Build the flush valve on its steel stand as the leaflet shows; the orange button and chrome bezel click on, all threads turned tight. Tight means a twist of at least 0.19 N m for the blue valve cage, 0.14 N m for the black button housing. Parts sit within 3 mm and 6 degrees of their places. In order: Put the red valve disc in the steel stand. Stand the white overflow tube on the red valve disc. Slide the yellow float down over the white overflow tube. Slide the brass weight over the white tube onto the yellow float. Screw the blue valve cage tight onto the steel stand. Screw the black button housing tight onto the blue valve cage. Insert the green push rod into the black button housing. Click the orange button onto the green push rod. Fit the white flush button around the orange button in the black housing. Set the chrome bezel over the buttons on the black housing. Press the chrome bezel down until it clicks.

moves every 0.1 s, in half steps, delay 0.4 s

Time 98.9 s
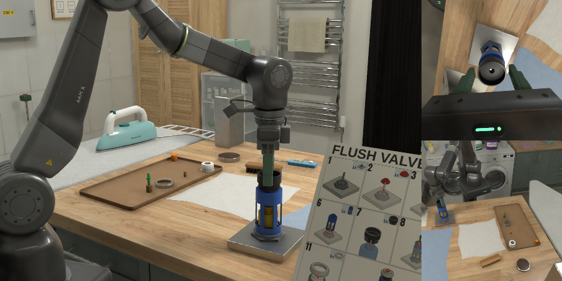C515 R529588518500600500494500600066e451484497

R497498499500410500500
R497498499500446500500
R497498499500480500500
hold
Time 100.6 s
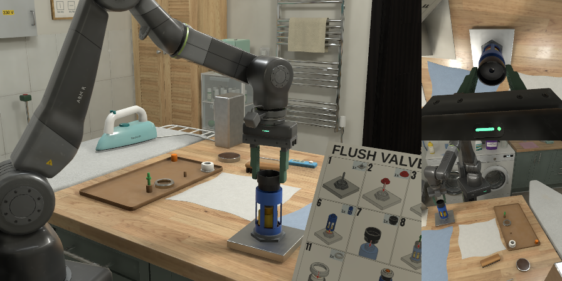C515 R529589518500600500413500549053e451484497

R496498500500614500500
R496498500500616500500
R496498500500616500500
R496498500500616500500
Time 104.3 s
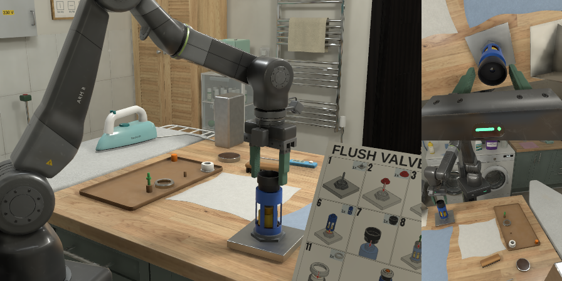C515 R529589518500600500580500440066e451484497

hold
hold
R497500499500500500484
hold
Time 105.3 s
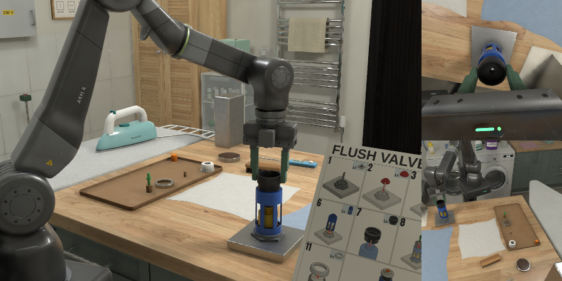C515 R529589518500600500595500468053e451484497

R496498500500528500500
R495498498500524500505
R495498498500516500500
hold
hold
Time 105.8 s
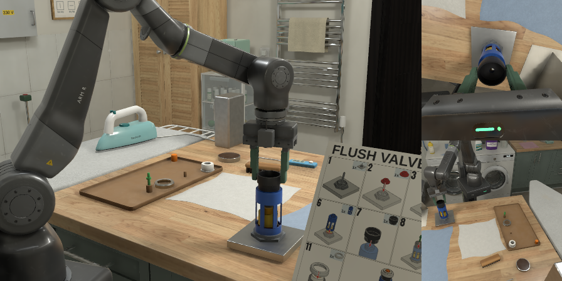C515 R529589518500600500591500460054e451484497

R496498500501504502513
hold
hold
hold
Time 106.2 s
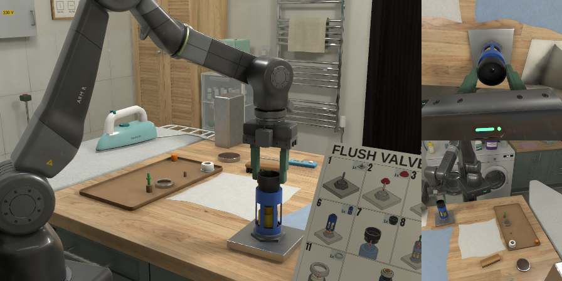C515 R529589518500600500588500453053e451484497

hold
R497498499500502500500
R497494499500494500500
R497472499500460500500
R495450503500422500500
R483442515501402497500
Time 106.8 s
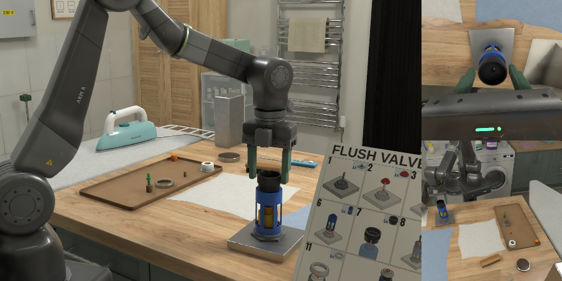C515 R529589518500600500588500452066e451484497

R469450528504400494500
R457476540505400491500
R450500548504400489500
R448512553501400488500
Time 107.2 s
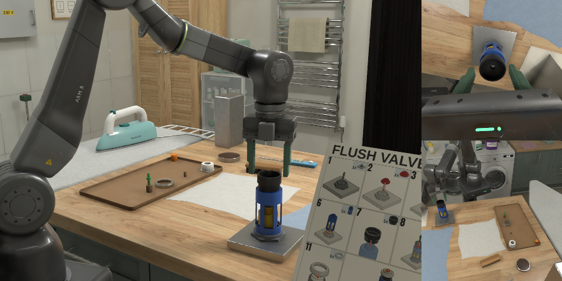C515 R528582518500600500599500488066e447482496

R446514554500400487500
R445514552499400485500
R447514551498400486500
R447514551497400484500
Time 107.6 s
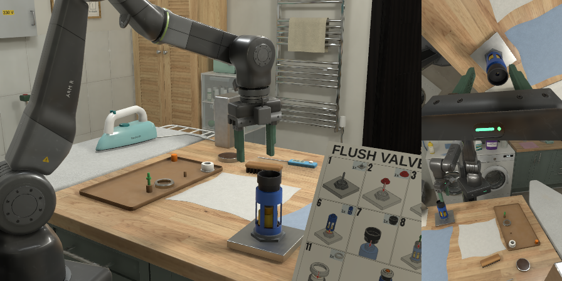C515 R519579527505600504581493558066e438478495

R448516553496402482500
R445514552493402481500
R447514551492402479500
R447514551492402477500
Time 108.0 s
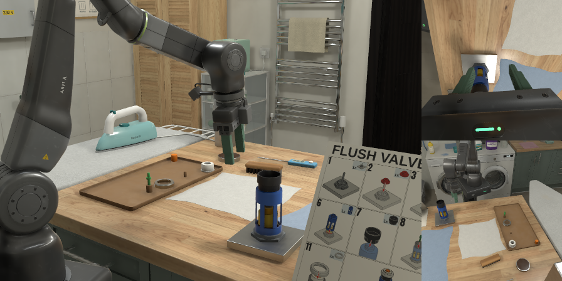C515 R509582539511599509520489597066e431476496

R447514551489402476500
R447514551486402476500
R447516551485404474500
R449516551485406474500
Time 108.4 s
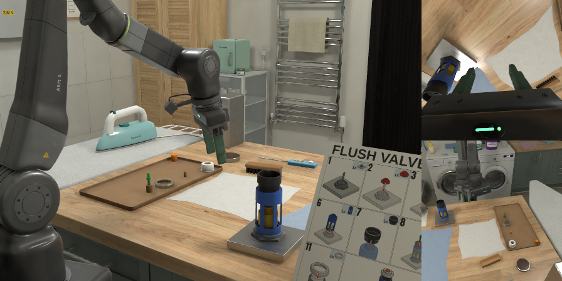C515 R498585550517597515449496586066e425475497

R449514551485406472500
R450514552482406471500
R447514551481406469500
R447514551480406467500
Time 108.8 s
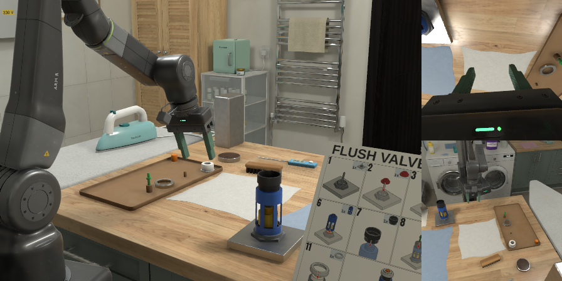C515 R486589562523595519406517531066e421475500

R447514551478408468500
R449514551476410467500
R450514552475410465500
R447514551474410464500
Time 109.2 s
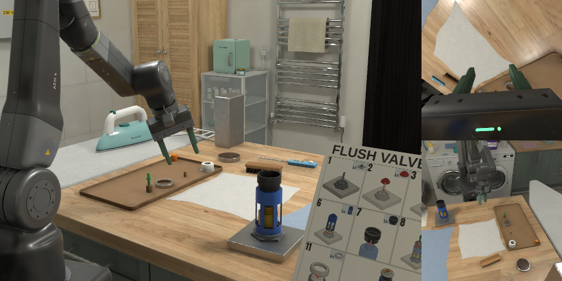C515 R476592573529593524415537462066e418476504

R447516551473412462500
R449514551472414460500
R450516550471414461500
R455520545469414462500
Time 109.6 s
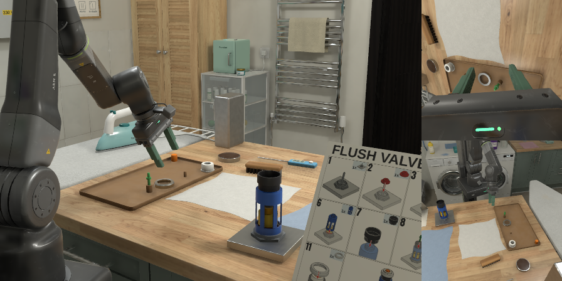C515 R465595584534589529470540413066e415478511

R462526538470420463500
R475528523480450476500
R487526510
R496514502
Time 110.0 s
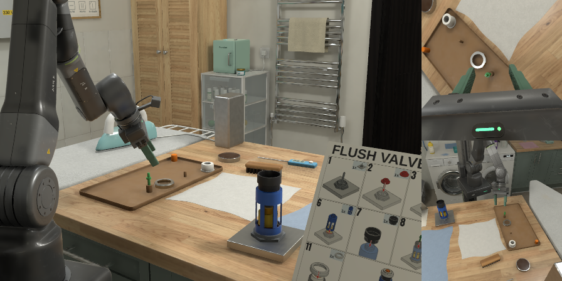C515 R454599595540585533538518409066e412481519

R499504498
R501498497502500499500
hold
R499498498
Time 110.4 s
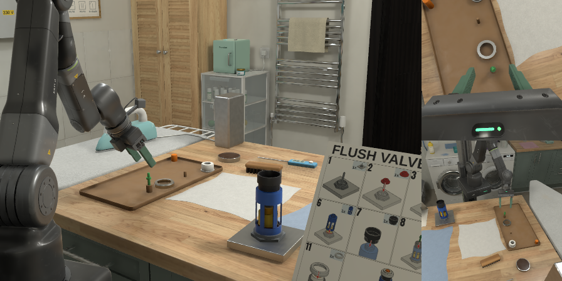C515 R449605600542584535565499424066e412484525

R500500500501500502462
R509510505
R518520509
R515528508
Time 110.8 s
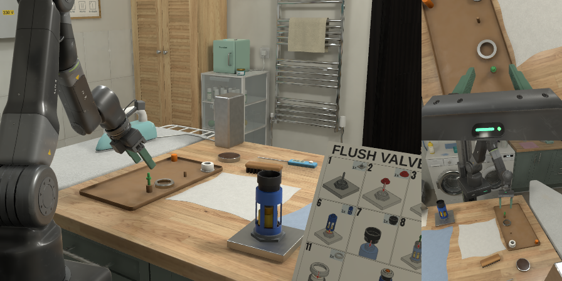C515 R449605600542583536565500424066e412484525

R508530503
R502528499
R499520498
R499510498
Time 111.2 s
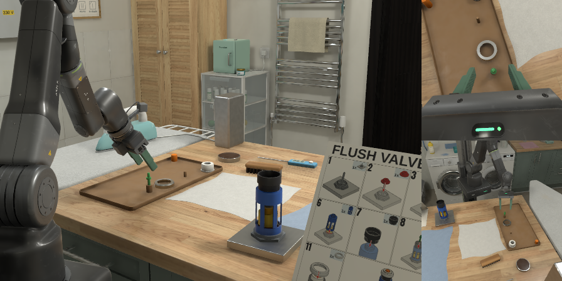C515 R451608602541584536565500424042e414486529

hold
hold
hold
hold
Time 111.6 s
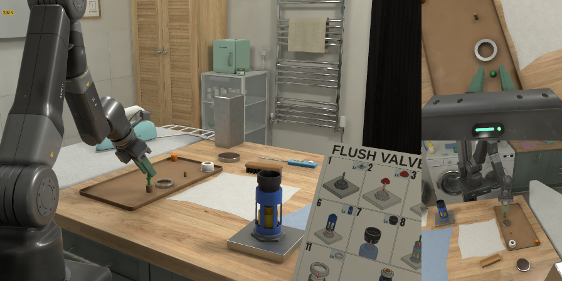C515 R452613602541584536565500424028e416489532

R501498497
R503498496
hold
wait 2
R499498498500500500479
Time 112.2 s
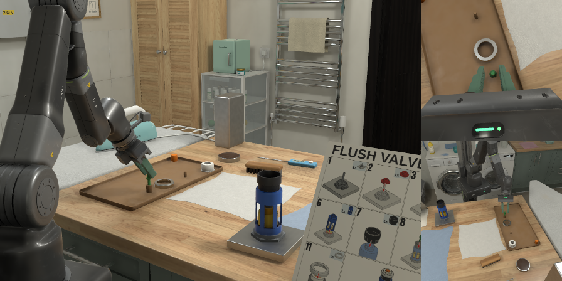C515 R452613602541584536565500424028e416489532

hold
hold
hold
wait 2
R502482499500500500497
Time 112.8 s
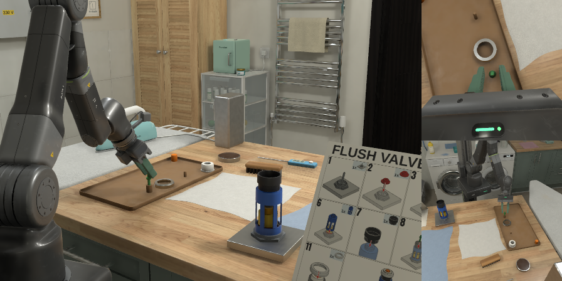C515 R452613602541584536565500424017e416489532

R502456499
R506430490500502500500
R519416475500508500500
R537418456500512500500
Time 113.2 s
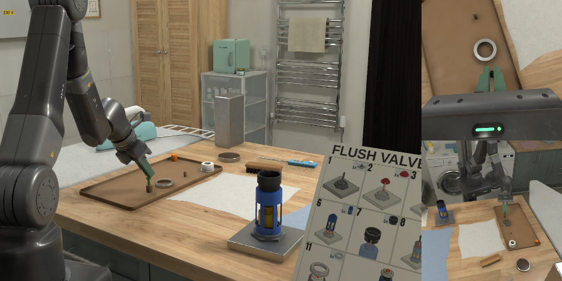C515 R452612602541584536565500424007e416488531

R555434439499518498500
R568448428499522498500
R571452425500524500500
R570454423500524500500
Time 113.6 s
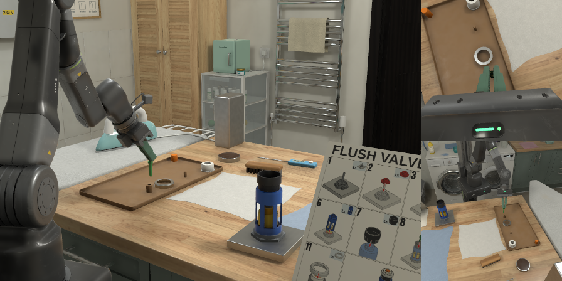C515 R456596597543584534562501421007e413481518

R572454422499524498500
R573454424499522498500
R571454425499522498500
R570454423499524498500
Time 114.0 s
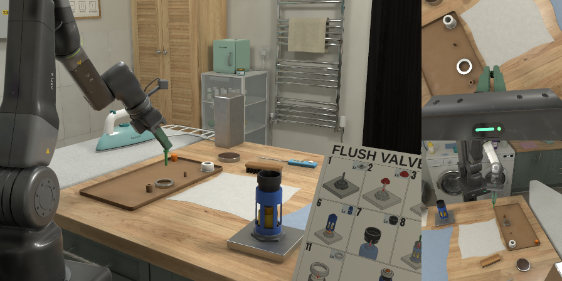C515 R471586582548584527548501412007e414476505

R570454423499524498500
R571456425500524500500
R573460424500522500500
R573466421499522498500
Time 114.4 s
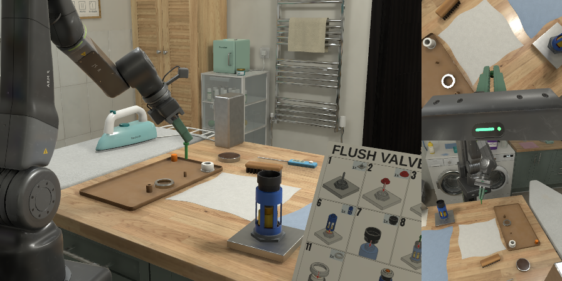C515 R486576566552584518533500406007e415473494

R574472419499522498500
R575478420499522498500
R576484418499522498500
R576492418499520498500
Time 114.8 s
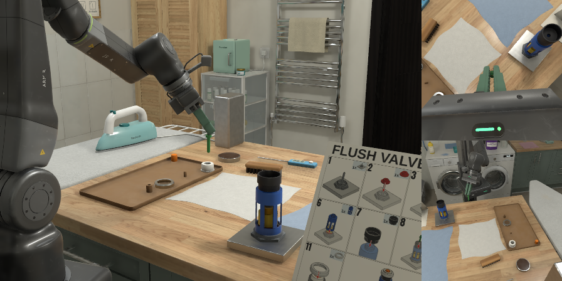C515 R501568549554584510517501401007e415472487

R574498419497518499500
R568502428497518499500
R557506438499516498500
R542514454499510498500
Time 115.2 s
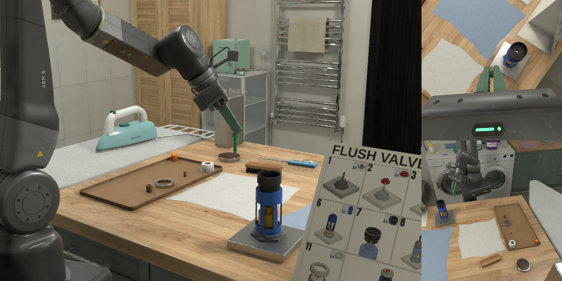C515 R517565532555584502502501400007e418473486

R525520473499506498500
R510518489
hold
hold
